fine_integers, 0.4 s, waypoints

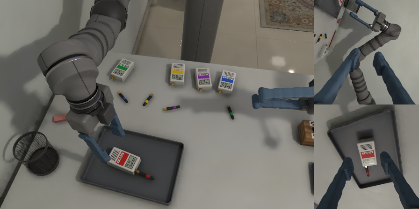R 612 -375 102, 9 12 -99, -86 51 -1, 56. L 595 -23 199, -14 -99 0, 28 -5 96, 28. Camera 914 -290 680, -57 6 -82, 12 99 -1
61183,-37515,10246,-14891,26103,959,5575,59530,-2266,19893,15815,1183,-3400,2819

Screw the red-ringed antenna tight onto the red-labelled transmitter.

60971,-37858,12894,-14918,26116,1065,5575,59533,-2268,19892,15818,1195,-3401,2819
